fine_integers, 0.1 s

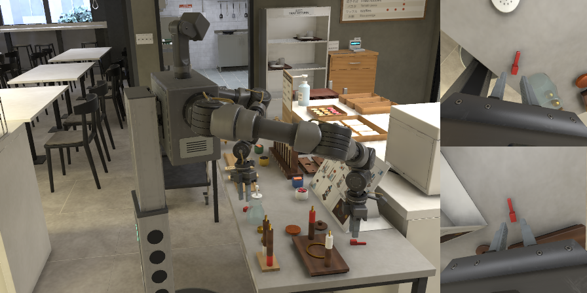R 556 -379 56, 0 0 -100, -33 -94 1, 28. L 280 -5 59, -3 -19 -98, 47 -87 15, 29. Base. Camera -247 -1437 855, 27 90 -35, 95 -30 -3
55560,-37924,5564,30912,-5322,-16,2765,28005,-478,5906,28781,7174,-1115,2910,0,0,0

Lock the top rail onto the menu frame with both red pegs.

55574,-37938,4840,30914,-5322,-14,2765,27995,-589,5294,28784,7174,-1109,2910,3,0,1
